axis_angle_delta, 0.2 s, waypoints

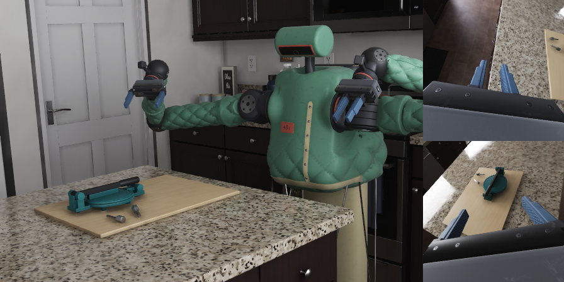R 588 -378 1200, 77 37 -52, 43 -90 0, 110. L 589 425 1203, 76 -7 -64, -9 -100 0, 29. Base. Camera 1943 1150 1427, -74 -65 -18, -66 75 -4

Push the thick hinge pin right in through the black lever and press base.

right position: 0.8 0.0 -0.5; rotation: 0.66 0.37 0.65 1.5
left position: 0.0 0.0 0.0
base: 0.0 0.0 0.0
